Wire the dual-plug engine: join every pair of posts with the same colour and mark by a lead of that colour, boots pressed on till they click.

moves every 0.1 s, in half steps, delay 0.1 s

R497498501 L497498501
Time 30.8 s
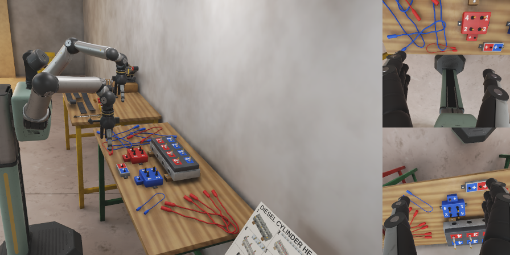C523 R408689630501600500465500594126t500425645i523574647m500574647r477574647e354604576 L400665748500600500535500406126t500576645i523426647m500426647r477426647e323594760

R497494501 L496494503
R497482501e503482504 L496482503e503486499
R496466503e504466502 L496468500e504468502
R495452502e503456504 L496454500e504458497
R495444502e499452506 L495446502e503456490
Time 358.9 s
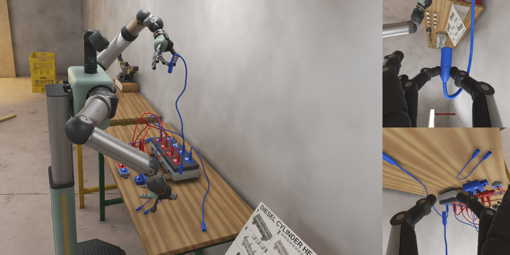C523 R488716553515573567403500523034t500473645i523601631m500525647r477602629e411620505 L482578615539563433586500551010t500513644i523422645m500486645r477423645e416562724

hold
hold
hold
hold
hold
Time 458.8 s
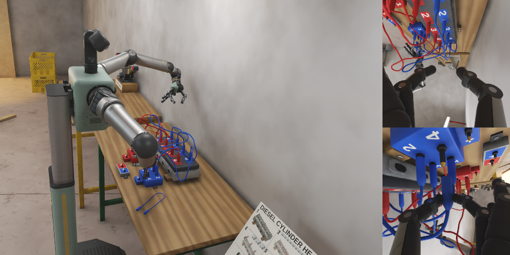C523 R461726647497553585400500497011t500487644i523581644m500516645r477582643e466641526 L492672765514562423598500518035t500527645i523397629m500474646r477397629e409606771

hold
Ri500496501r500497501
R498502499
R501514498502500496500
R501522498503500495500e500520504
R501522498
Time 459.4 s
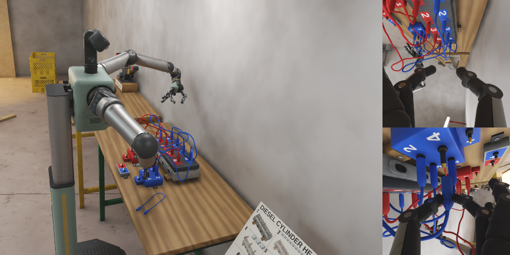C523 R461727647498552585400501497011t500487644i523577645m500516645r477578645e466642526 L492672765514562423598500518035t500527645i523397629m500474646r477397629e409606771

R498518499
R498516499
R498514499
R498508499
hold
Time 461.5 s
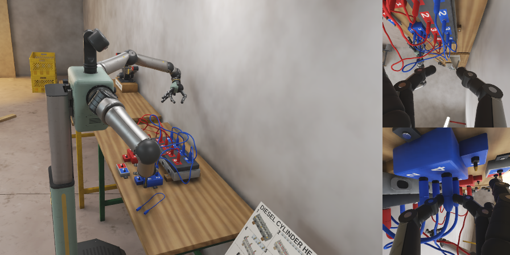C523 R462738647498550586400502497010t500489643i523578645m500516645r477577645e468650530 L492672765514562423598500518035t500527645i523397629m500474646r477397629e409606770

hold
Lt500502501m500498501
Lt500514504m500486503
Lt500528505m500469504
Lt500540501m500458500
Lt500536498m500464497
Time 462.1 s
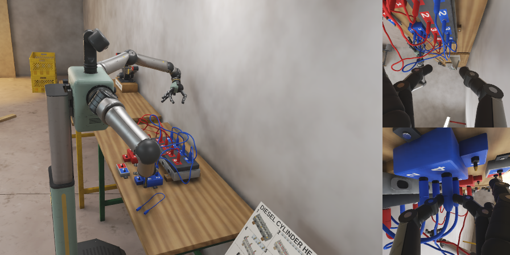C523 R462738647498550586400502497010t500489643i523578645m500516645r477577645e468650530 L492671765514562423598500518057t500537648i523397629m500462650r477397629e409606770

Lt500525496
Lt500516496m500490497
Lt500508497
hold
R496514498 L492496507501494503500t500499499m500503500
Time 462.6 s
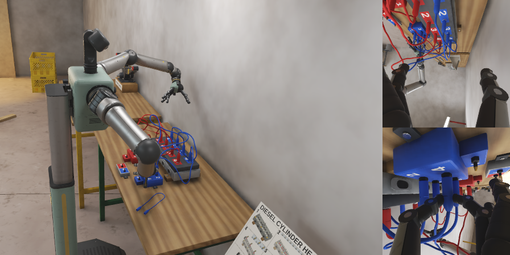C523 R462738647498550586400502497010t500489643i523578645m500516645r477577645e468650530 L492671765514562423598500518126t500573646i523397629m500427647r477397629e409606770

R496508498 L482490520505482507500t500495499m500507500
R496504498t500521489m500468483 L469482538508466515500t500491500m500510500
Rt500500499m500499500 L454476552508452523500t500490500m500511500
Rt500499500m500499500 L443478560506446526500t500490500m500511500
Rm500499500 L438484562506442531500t500492500m500511500e440490520
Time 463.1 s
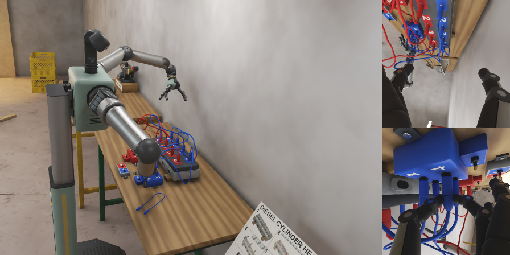C523 R462738647498551586400502497012t500488643i523578645m500517645r477577645e468649530 L487669773524568431591509541112t500566645i523397629m500437647r477397629e398600775

Rt500500499m500499500 L437492559504444534500t500494500m500511500e454506518
Rt500499500i500502499m500501500r500502499 L435498558502446535500t500494500m500511500e462512516
Rt500495500i500505498m500505500r500505498 L433500557499446536500t500494499m500511498e466510513
Rt500488501i500514492m500509500r500515493 L430504555497446535500t500493499m500511493
R499490488t500487501i500517490m500509501r500515492 L426510553497446535500t500492499m500511489
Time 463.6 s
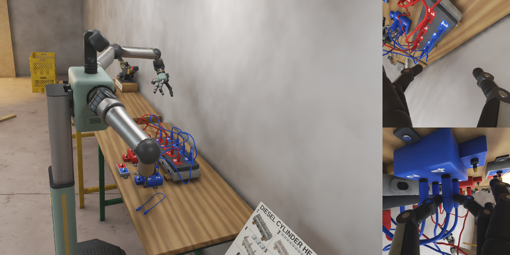C523 R461739647498552586400502497017t500484643i523579644m500519646r477579644e468650530 L470667790534579449550530581086t500556646i523397629m500453647r477397629e382601781

R503472470499498502500t500491501i500516490m500505501r500513491 L424516553497446535500t500491500m500511487
R514452448495492502500t500496501i500512491m500500501r500509493 L423518552495446536500t500491497m500510490
R530436427490488502500i500507494r500510492 L420522548495446536500t500490494m500510494
R549432417481486501500i500504496 L419528545496446534500t500491490m500510497
R562438418471486498500i500503497r500505496 L419534541496446534500t500491488m500506499
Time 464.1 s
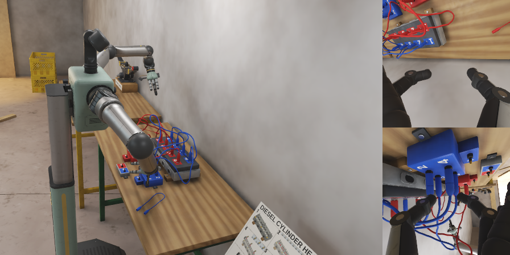C523 R465729636494555583400501492035t500473645i523599632m500526647r477598633e460638521 L449672805529588462492542591057t500545643i523397629m500470632r477397629e372603783

R572444421462490495500 L416540539495446536500t500491489m500506500
R580454423451498494500 L414548533495446536500t500490493m500504500
R578466431445506493500 L416556521496446534500t500492496
R570474442444514495500 L416568505495448536500t500493499
R561482453444520495500 L424582489493454535500t500494500
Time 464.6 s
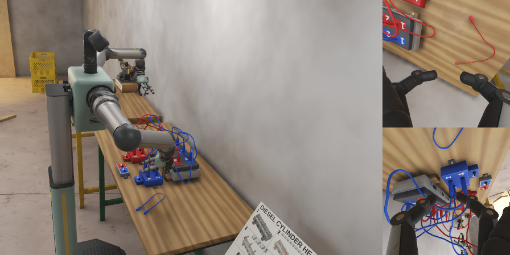C523 R483716615493582557401499488034t500473645i523602629m500525647r477603629e452629515 L426685815517594470436534569034t500530629i523397629m500479631r477397629e363607784

R554488463446524496500 L440594472492460532500t500497500m500501499
R548492474446528499500e599492573 L454604462493468530500t500495499i500503502m500507497r500502502
R543496482446532503500e609484592 L468608458495474527500t500499500i500501500m500501500r500500501
R537502490449532507500e605474608 L480610460496480520500t500497501i500499500m500499501
R532506495451534508500e597456620 L488612459495484518500t500496499i500501501m500505498r500502501
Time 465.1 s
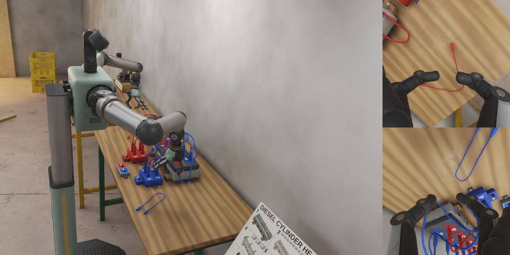C523 R497713605500599512401499513034t500473645i523602629m500525647r477603629e473627530 L411711808499594467409513539024t500524628i523399631m500483629r477398630e360616786

R528506499453536511500e585436634 L493612462497490514500t500498500i500499499m500498500r500500499e537554506
R523506499454536514500e571436642 L493616467499494511500i500499500r500498498e536568501
R520506501461532513500e551454629 L492602473499496506500m500496502r500498498e532562499
R512504504475524509500e530474593 L494572481501498503500
R504502500486514506500e516490556 L495538488r500497498
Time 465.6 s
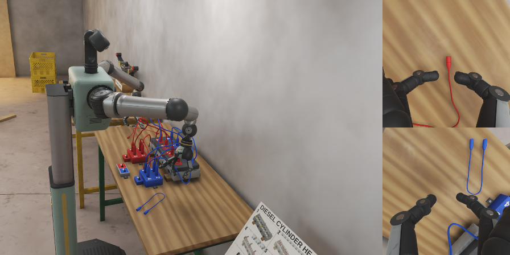C523 R504716604485595473410499544034t500473645i523602629m500525647r477603629e493614564 L409742799490592463405502530024t500522629i523397629m500480630r477401632e369631786

L495512493r500497498
L498498495r500496496
Lr500497497
Lr500497497
Lr500497498
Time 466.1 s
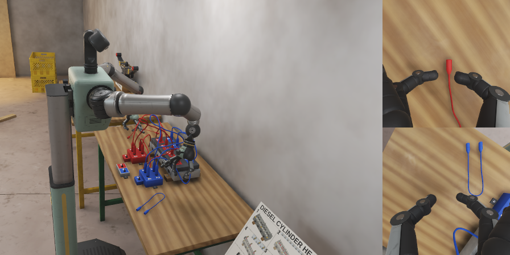C523 R505716604481593468413499550034t500473645i523602629m500525647r477603629e495612570 L408747798490593464405501530025t500522629i523397629m500480631r477401632e369633786

L498498499
R497502496 Lr500497497
Lr500498498
hold
hold
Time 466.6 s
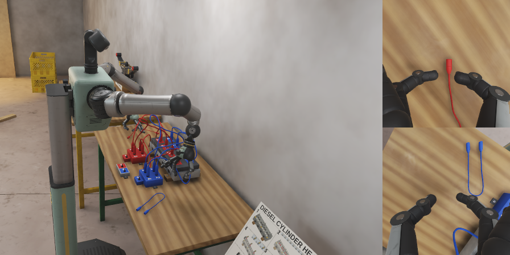C523 R505716605481593468413499550034t500473645i523602629m500525647r477603629e495613570 L408747798490593464405501530025t500522629i523397629m500480631r477398629e369633786

hold
L492504494497490501500
L486516488497482501500
L487544491500486500500
L496568495
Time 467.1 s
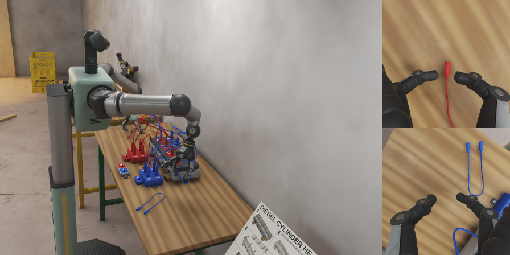C523 R505716604481593468413499550034t500473645i523602629m500525647r477603629e495613570 L407750797493592462403501522025t500522629i523397629m500480631r477397629e368634786

L499560497500500500500
R501500498 L502534496
L499516497
L497512496r500502502
L496510498t500499501m500502500
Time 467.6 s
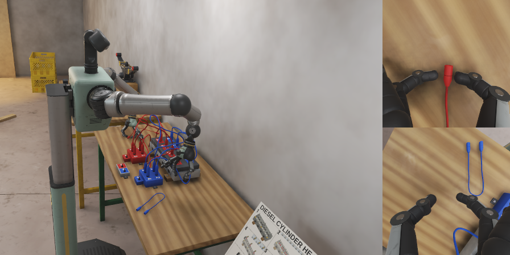C523 R505716604481593468413499550034t500473645i523602629m500525647r477603629e495613570 L407761797494592462402502522025t500522628i523397629m500480630r477394626e372641785

Lt500496501m500505500
hold
hold
Lm500504501
Lm500504501
Lt500498502m500504501
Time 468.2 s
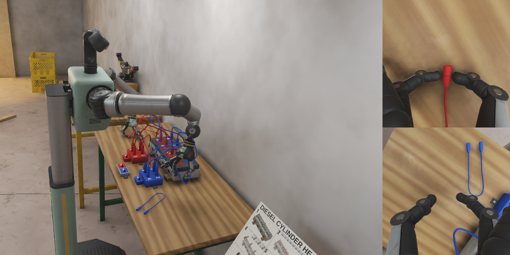C523 R505716604481593468413499550034t500473645i523602629m500525647r477603629e495613570 L406761797494592462402502522017t500519627i523397629m500484630r477394625e372642785

Lt500497502m500504501
Lm500504501
Lt500497501m500504500
Lt500498499i500501501m500506497r500504504
Lt500488493i500504503m500520486r500506506
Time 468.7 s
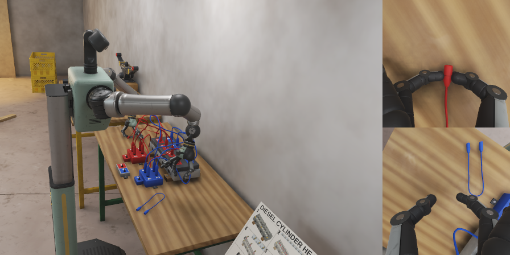C523 R505716604481593468413499550034t500473645i523602629m500525647r477603629e495613570 L406761797494592462402502522010t500517628i523397629m500489630r477394626e372642785

Lt500480487i500506505m500530473
Lt500478485i500506505m500532469r500508507
Lt500476484i500506505m500534468r500508507
Li500506505
Li500507505r500506505
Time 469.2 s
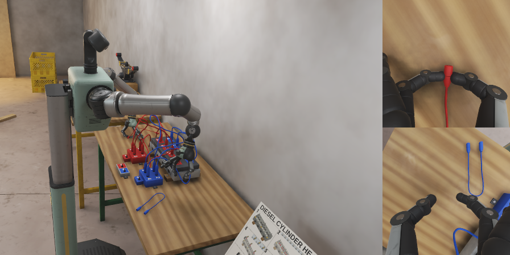C523 R505716604481593468413499550034t500473645i523602629m500525647r477603629e495613570 L407761797494592462402503522007t500515627i523404635m500491630r477394626e372642785

Li500507505m500534467r500506505
hold
Lt500477484i500504503m500533469r500507506
L497500496t500480487m500531473
L497490496t500481488i500501500m500529476
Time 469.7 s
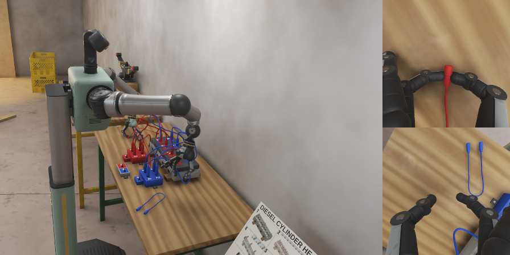C523 R505716604481593468413499550034t500473645i523602629m500525647r477603629e495613570 L407761797494592462402503522007t500515627i523412641m500491630r477395626e372642785

L496472498t500483489i500499499m500528477r500507506
L496450498m500527478r500507506
L497424496t500485491m500524481r500506505
L497406496t500488494i500497498m500520486r500506505e472452506
L499404497t500492496i500498499m500515490r500507505e476452503
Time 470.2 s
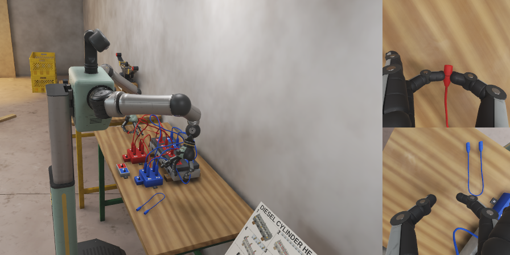C523 R505716605481593468413499550034t500473645i523602629m500525647r477603629e495613570 L406749797493592462402502522007t500515628i523416643m500491631r477404634e367636786

L499418497t500491495i500497498m500516489r500507504e479468500
L499452497t500490494m500518487r500507504
L499484497t500488493i500496498m500520486r500507504
Lt500489493m500519486r500506503
Lt500492496i500497498m500514491r500506503
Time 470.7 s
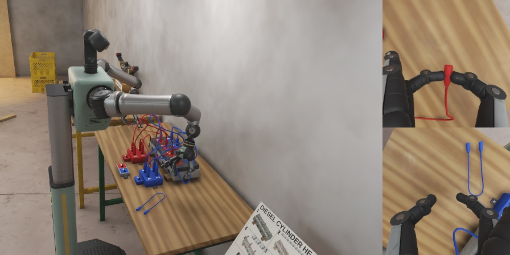C523 R505716604481593468413499550034t500473645i523602629m500525647r477603629e495613570 L407735797493592462402501522007t500515628i523414642m500491631r477413640e361629787

Lt500494497m500512493r500505503
Li500501500
Lr500503502
L498498495i500502501r500504502
Li500504502
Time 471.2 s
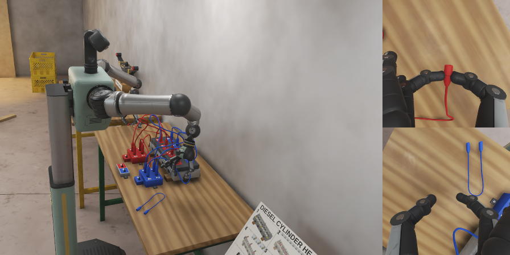C523 R505716605481593468413499550034t500473645i523602629m500525647r477603629e495613570 L406735797493592462402501522007t500515628i523414641m500491631r477419644e361629787

hold
hold
Li500503501 B497500500
B487502500
Li500503501 B473504500
Li500503501 B459506500
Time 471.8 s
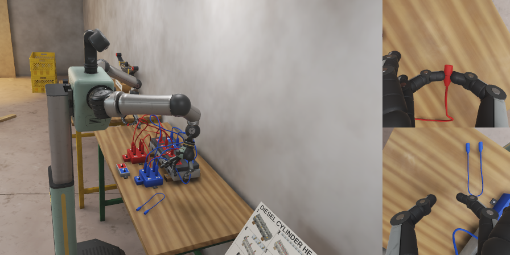C523 R504717604480593468413499550034t500473645i523602629m500525647r477603629e493613570 L405735796492592462402501522007t500515628i523419644m500491631r477422645e358629786

B448507500
B443508500
B440508500
B443507500
B448507500
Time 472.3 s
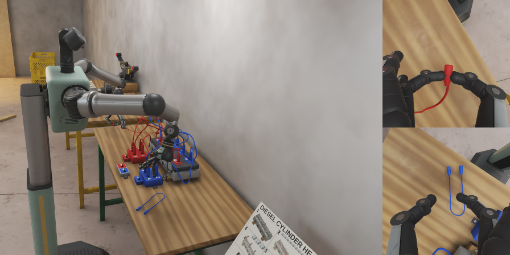C523 R475716596481593468413500550034t500473645i523602629m500525647r477603629e466612561 L377734788493592462402502522007t500516628i523422645m500491631r477422645e331629778

B457506500
B469504500
B483502500
hold
hold
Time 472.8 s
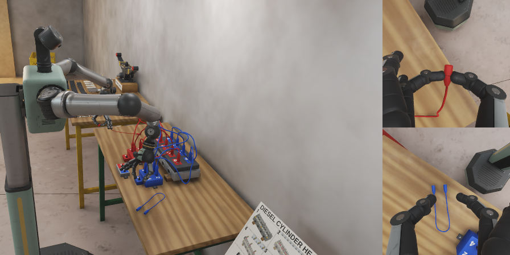C523 R455716590481593468413500550034t500473645i523602629m500525647r477603629e446613556 L357735782493592462402502522007t500516628i523422645m500491631r477422645e312629772

hold
hold
hold
hold
hold
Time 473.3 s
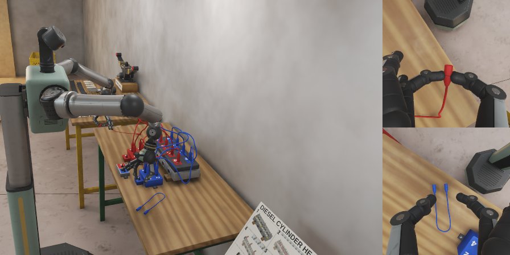C523 R457716590481593468413499550034t500473645i523602629m500525647r477603629e446613555 L358735782492592462402501522007t500516628i523422645m500491631r477422645e312629772

hold
hold
hold
hold
Rt500499500
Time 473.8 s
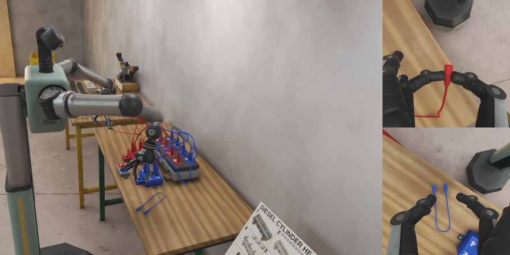C523 R456716590481593468413499550034t500473645i523602629m500525647r477603629e446613556 L358735782493592462402501522007t500516628i523422645m500491631r477422645e312629772

Rt500492503m500508502
Rt500475505m500524504
Rt500463503m500540502
Rt500460498m500541498
hold
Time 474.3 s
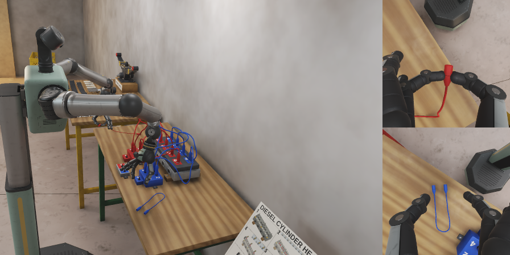C523 R456716590481593468413499550072t500456650i523602629m500545651r477603629e446613556 L358735782493592462402501522007t500516628i523422645m500491631r477422645e312629772

Rt500481495m500514496
hold
hold
hold
hold
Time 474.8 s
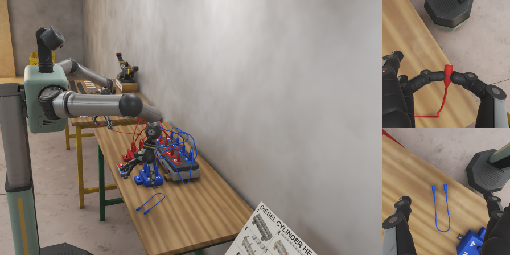C523 R456716590481593468413499550126t500426645i523602629m500573647r477603629e446613556 L358735782493592462402501522007t500516628i523422645m500491631r477422645e312629772

R497506496t500502500m500498500 L505488482508510498500
R498514495t500506500m500494500e502496513 L510478464516522495500
R498522492t500509500m500491500e503494515 L518468446527532492500
R498528492500500500500t500510500m500490500e505504516 L522464433533540488500
R496532491t500510500m500489500 L530464423536544483500
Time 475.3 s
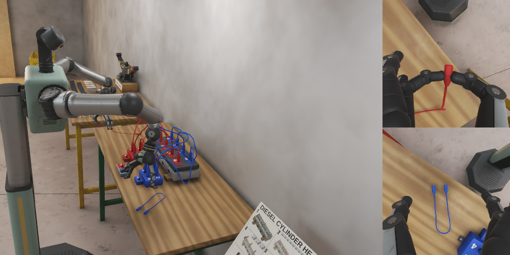C523 R456719590481593468413499550120t500430645i523602629m500568647r477603629e446612557 L360731776491596474407501536007t500516628i523422645m500491631r477422645e306627772

R498534492t500508500m500489500 L535468421535542480500
R499532493t500507500m500489500 L541472420534540475500
R498532495t500506500m500489500 L543478419533540472500t500493496m500512492
R496532495500500500500t500506499m500489499 L546486418532536470500m500511493
R497532494t500507499m500488495 L552490415530534466500
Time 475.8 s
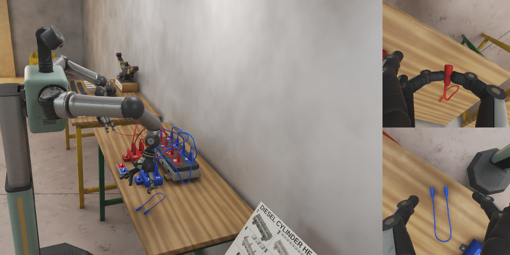C523 R456728588480593467413499550092t500442646i523602629m500552647r477603629e447617559 L371724756508599509428500569007t500516628i523422645m500491631r477422645e301626771

R498532495t500508499m500488490 L556492416528530465500e554504506
R497532496500500500500t500508500m500489487 L558496417526526464500e572508502
R498532495t500509498m500490488 L560500421522520462500t500492496m500514491e581514500
R497532496t500509495m500490493 L564502423520516463500t500490494m500516489e591528494
R497530496t500510492m500490497 L567504425519510465500t500489493m500518487e607542487
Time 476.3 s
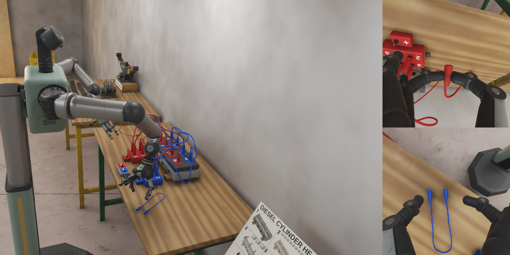C523 R456738587480592467413499550064t500451645i523602629m500533634r477603629e448623561 L387722734544586526448500585007t500515628i523422645m500491631r477422645e317628772

R497530496499500502500t500509489m500490499 L569508426519506465500t500487492m500520485e609556474
R497532496t500510488m500494500 L573512432518500466500t500486491m500522483e598580464
R496532498t500510491m500496500 L576518439518492471500t500485491m500523482e593592452
R496530498t500508495m500498500 L581526446515484476500t500484490m500525481e585598443
R497530496t500507498 L579534458511478479500e575590436
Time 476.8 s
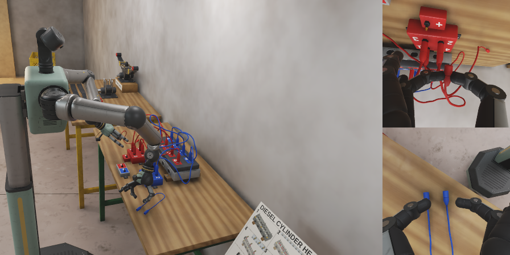C523 R455746586479592466413499550037t500467631i523602629m500522631r477603629e449628564 L408725716567563539450500587007t500515628i523422645m500491631r477422645e343647765

R496526498t500506500 L562532474508478486500e552574446
R498514499t500506501 L540522489506484494500
Rt500504499i500500501m500494497r500499501 L518512500502492496500
Rt500501500m500499500r500499500 L504504502501498498500t500487493i500502501m500521486r500502501
Rt500502500r500500499 Lt500491495i500504502m500516490r500504502
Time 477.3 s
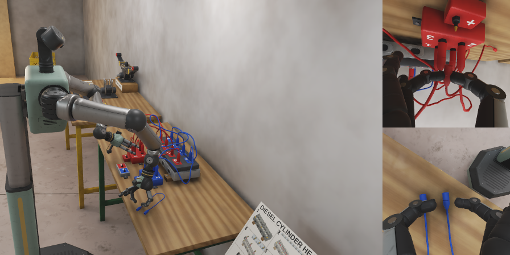C523 R455752586479592466413499550027t500476629i523603629m500520631r477603629e449632565 L422733710565554554436500577007t500515628i523422645m500491631r477422645e354664753

Ri500499500m500503501r500501499 Lt500493496i500502501m500513492r500502501
hold
Rm500501500r500500501 Li500499499r500499500
Ri500504497r500500501 L499498502
Ri500504496 L500498504
